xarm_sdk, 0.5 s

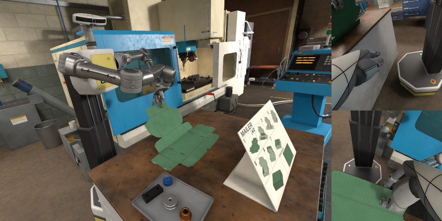R 471 60 1047, 11 -29 -95, -85 47 -24, 6, tips 16 37 134, 25 58 136, 6 59 135, -11 57 132. L 249 434 912, -31 0 -95, -32 94 10, 38, tips 30 -104 101, 28 -151 109, 5 -165 111, -19 -156 106. Base. Camera 867 -887 1404, -33 87 -36, 94 32 -9
right.set_servo_cartesian([471.4, 60.2, 1047.3, -165.7, -11.4, -121.8])
right.set_gripper_position(45)
right.move_thumb(16.3, 36.6, 134.2)
right.move_index(24.8, 58.0, 135.5)
right.move_middle(6.2, 58.7, 135.0)
right.move_ring(-11.1, 56.8, 131.9)
left.set_servo_cartesian([249.3, 433.8, 912.4, 173.9, -17.2, -159.5])
left.set_gripper_position(310)
left.move_thumb(30.4, -104.3, 101.3)
left.move_index(28.3, -151.5, 109.1)
left.move_middle(4.8, -165.2, 110.6)
left.move_ring(-18.7, -156.3, 105.6)
base.move(0.0, 0.0, 0.0)

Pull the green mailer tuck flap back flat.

right.set_servo_cartesian([471.6, 60.0, 1047.2, -165.7, -11.4, -121.8])
right.set_gripper_position(0)
right.move_thumb(20.5, 70.8, 118.0)
right.move_index(20.7, 39.5, 126.0)
right.move_middle(6.2, 49.8, 129.8)
right.move_ring(-11.1, 51.8, 129.3)
left.set_servo_cartesian([249.4, 433.6, 912.5, 173.9, -17.1, -159.5])
left.set_gripper_position(311)
left.move_thumb(30.3, -104.2, 101.4)
left.move_index(28.7, -154.2, 104.8)
left.move_middle(4.8, -165.3, 110.5)
base.move(0.0, -0.2, 0.0)
